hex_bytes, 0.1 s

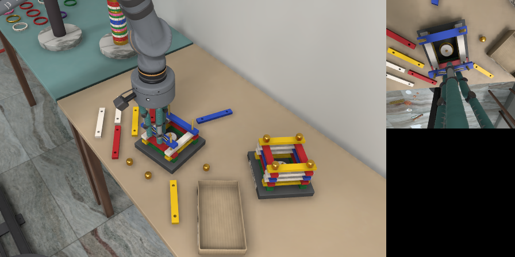R -72 664 602, 1 100 1, 99 -1 -17, 27. Camera 760, 3 73 68, 100 -4 0

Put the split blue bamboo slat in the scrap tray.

7FB802795800800800DB3
